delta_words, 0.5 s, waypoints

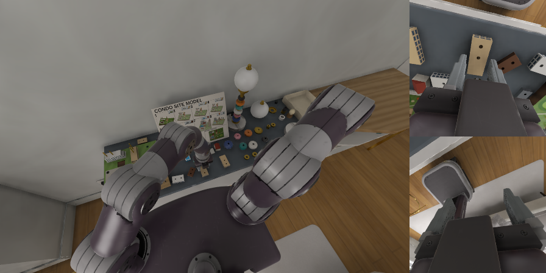R 297 735 246, 0 100 1, 100 0 9, 94. L -10 831 350, 1 100 0, -94 1 -35, 42. Base. Camera 874, 0 83 56, 100 0 0

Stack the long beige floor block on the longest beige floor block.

R right 0 L left 1 down 26 tipaway 0 B500500500
